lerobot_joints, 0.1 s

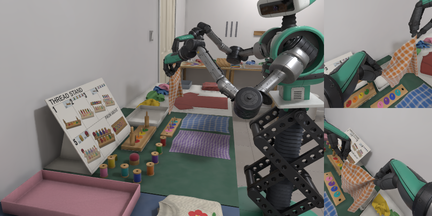R joints 70 46 -43 110 63 -67 24, 566 -98 355, 25 25 -94, 82 46 34, 0, tips 14 39 125, 19 50 125, 4 47 125, -13 47 122, -27 48 110. L joints 47 34 -25 112 51 -71 35, 558 81 292, 14 -47 -87, -94 21 -26, 0, tips 14 -43 124, 20 -51 126, 4 -46 125, -13 -47 122, -28 -49 109. Torso joints 254. Base. Camera 331 1307 496, 21 -93 -30, -97 -22 1
{"right_j1.pos": 70.0, "right_j2.pos": 46.0, "right_j3.pos": -42.7, "right_j4.pos": 109.9, "right_j5.pos": 62.7, "right_j6.pos": -66.6, "right_j7.pos": 24.2, "right_grip.pos": 0, "right_thumb_x.pos": 14.0, "right_thumb_y.pos": 38.8, "right_thumb_z.pos": 124.8, "right_index_x.pos": 19.4, "right_index_y.pos": 49.9, "right_index_z.pos": 125.3, "right_middle_x.pos": 4.3, "right_middle_y.pos": 47.2, "right_middle_z.pos": 125.3, "right_ring_x.pos": -12.8, "right_ring_y.pos": 47.0, "right_ring_z.pos": 121.9, "right_little_x.pos": -27.2, "right_little_y.pos": 48.4, "right_little_z.pos": 109.7, "left_j1.pos": 46.9, "left_j2.pos": 33.6, "left_j3.pos": -25.1, "left_j4.pos": 112.3, "left_j5.pos": 50.9, "left_j6.pos": -71.1, "left_j7.pos": 34.7, "left_grip.pos": 0, "left_thumb_x.pos": 13.9, "left_thumb_y.pos": -43.1, "left_thumb_z.pos": 124.1, "left_index_x.pos": 20.0, "left_index_y.pos": -51.3, "left_index_z.pos": 125.8, "left_middle_x.pos": 3.7, "left_middle_y.pos": -45.6, "left_middle_z.pos": 124.6, "left_ring_x.pos": -12.9, "left_ring_y.pos": -47.0, "left_ring_z.pos": 122.1, "left_little_x.pos": -27.8, "left_little_y.pos": -48.6, "left_little_z.pos": 109.5, "t1.pos": 253.8, "forward.pos": 0.0, "left.pos": 0.0, "turn_left.pos": 0.0}

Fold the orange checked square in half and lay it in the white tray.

{"right_j1.pos": 69.1, "right_j2.pos": 45.7, "right_j3.pos": -43.8, "right_j4.pos": 109.7, "right_j5.pos": 56.4, "right_j6.pos": -65.8, "right_j7.pos": 28.7, "right_grip.pos": 0, "right_thumb_x.pos": 17.1, "right_thumb_y.pos": 58.6, "right_thumb_z.pos": 117.4, "right_index_x.pos": 20.0, "right_index_y.pos": 38.6, "right_index_z.pos": 120.7, "right_middle_x.pos": 4.8, "right_middle_y.pos": 42.8, "right_middle_z.pos": 123.1, "right_ring_x.pos": -12.8, "right_ring_y.pos": 46.9, "right_ring_z.pos": 121.9, "right_little_x.pos": -27.1, "right_little_y.pos": 48.4, "right_little_z.pos": 109.7, "left_j1.pos": 49.5, "left_j2.pos": 32.4, "left_j3.pos": -28.4, "left_j4.pos": 112.1, "left_j5.pos": 43.3, "left_j6.pos": -72.1, "left_j7.pos": 37.0, "left_grip.pos": 0, "left_thumb_x.pos": 17.0, "left_thumb_y.pos": -60.1, "left_thumb_z.pos": 117.5, "left_index_x.pos": 19.5, "left_index_y.pos": -39.8, "left_index_z.pos": 121.6, "left_middle_x.pos": 4.4, "left_middle_y.pos": -41.7, "left_middle_z.pos": 122.5, "left_ring_x.pos": -12.9, "left_ring_y.pos": -47.4, "left_ring_z.pos": 122.0, "left_little_x.pos": -27.7, "left_little_y.pos": -49.3, "left_little_z.pos": 109.5, "t1.pos": 253.8, "forward.pos": 0.0, "left.pos": -0.3, "turn_left.pos": 0.0}
